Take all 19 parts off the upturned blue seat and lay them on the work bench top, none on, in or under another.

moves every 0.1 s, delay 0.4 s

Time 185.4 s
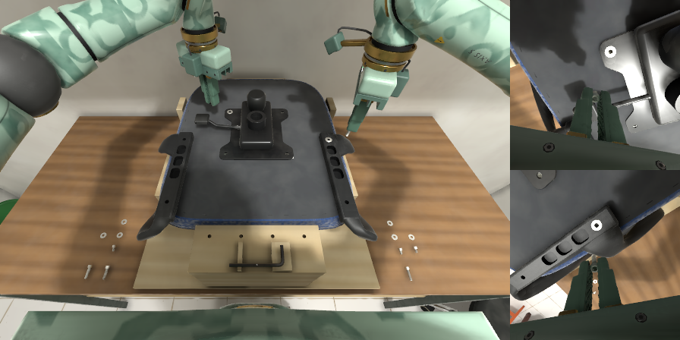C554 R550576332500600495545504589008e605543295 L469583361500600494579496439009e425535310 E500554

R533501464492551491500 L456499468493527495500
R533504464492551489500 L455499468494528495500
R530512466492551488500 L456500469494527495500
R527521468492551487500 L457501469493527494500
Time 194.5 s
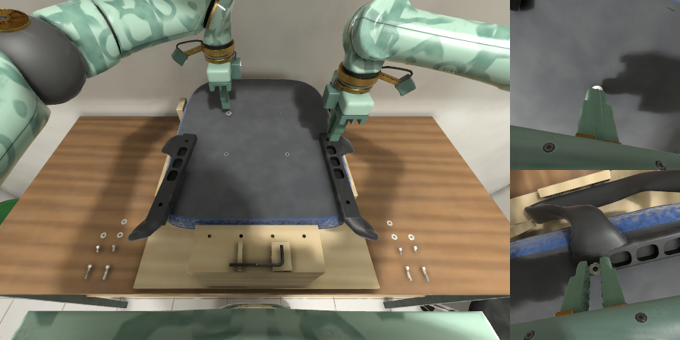C554 R542589339500600500500500400014e602534297 L478591369500600500498500600000e435531311 E500554

hold
hold
hold
hold
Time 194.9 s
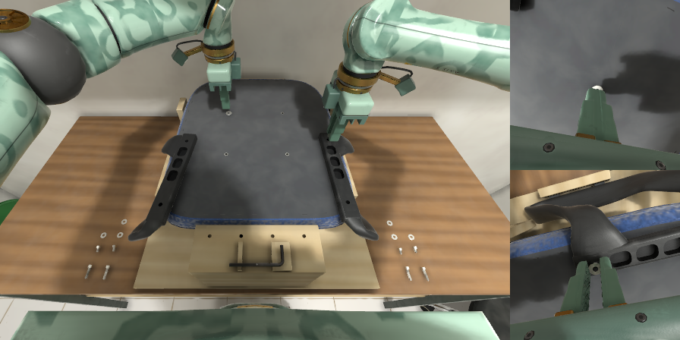C554 R542589339500600500500500400014e602534298 L478591369500600500498500600000e435531311 E500554

hold
hold
hold
hold
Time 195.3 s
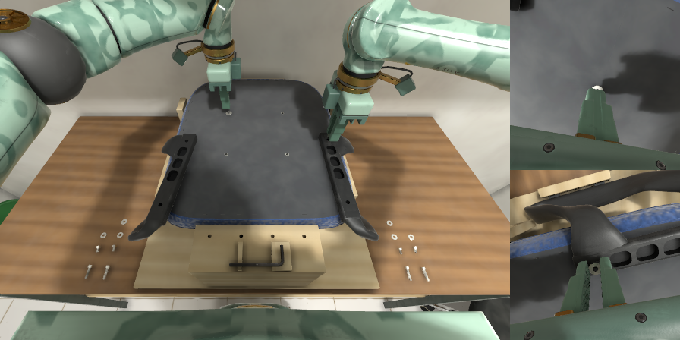C554 R542589339500600500500500400014e602534298 L478592369500600500498500600000e435531311 E500554

hold
L500499500500500500522
L501500500
L501501501
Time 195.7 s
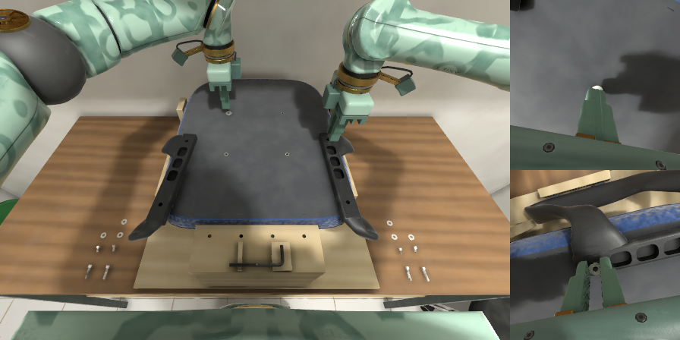C554 R542589339500600500500500400014e602534298 L478592369500600500498500600000e435531311 E500554

L501502501
L501504501
L501507500
L501509500
